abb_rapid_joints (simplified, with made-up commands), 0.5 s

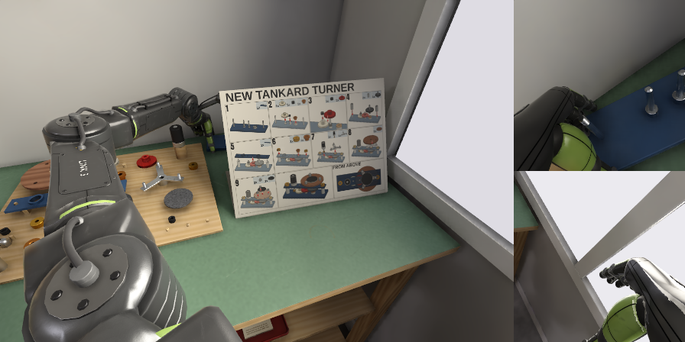R joints 100 57 -56 121 -93 102 -128, 403 -209 259, 0 0 -100, 98 18 0, 96, tips 15 -12 123, 21 106 124, 4 106 125, -13 107 122, -28 104 102. L joints 95 90 -104 62 81 -44 43, 413 755 18, 21 -11 -97, -49 -87 -1, 66, tips 15 8 124, 15 -102 125, 6 -43 73, -10 -40 65, -22 -40 58. Torso joints 340. Base. Head 52 38. Camera 74 70 471, 48 62 -62, 79 -62 0
T_ROB_R: MoveAbsJ [100.4,56.7,-56.2,121.1,-93.1,101.7,-128.4], v10, fine, tool0;
T_ROB_R: g_MoveTo 96.0;
T_ROB_R: Set_thumb [14.9,-12.0,123.1];
T_ROB_R: Set_index [21.1,105.6,124.2];
T_ROB_R: Set_middle [3.9,106.3,125.3];
T_ROB_R: Set_ring [-12.5,106.7,121.6];
T_ROB_R: Set_little [-28.1,104.4,102.2];
T_ROB_L: MoveAbsJ [95.4,89.5,-104.5,61.5,80.7,-44.4,43.1], v10, fine, tool0;
T_ROB_L: g_MoveTo 66.1;
T_ROB_L: Set_thumb [15.2,8.3,124.2];
T_ROB_L: Set_index [14.9,-102.1,124.9];
T_ROB_L: Set_middle [6.3,-43.4,73.4];
T_ROB_L: Set_ring [-10.0,-40.2,64.6];
T_ROB_L: Set_little [-21.7,-39.7,57.9];
Set_torso [339.6];
Set_base [0.0,0.0,0.0];
Set_head [52.0,38.0];

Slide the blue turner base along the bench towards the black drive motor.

T_ROB_L: MoveAbsJ [97.6,90.2,-101.4,62.4,77.9,-49.3,42.9], v50, fine, tool0;
T_ROB_L: g_MoveTo 66.0;
T_ROB_L: Set_thumb [15.0,8.3,124.3];
T_ROB_L: Set_index [14.8,-102.3,124.9];
T_ROB_L: Set_middle [6.3,-43.5,73.7];
T_ROB_L: Set_ring [-10.0,-40.2,65.9];
T_ROB_L: Set_little [-21.1,-39.4,59.4];
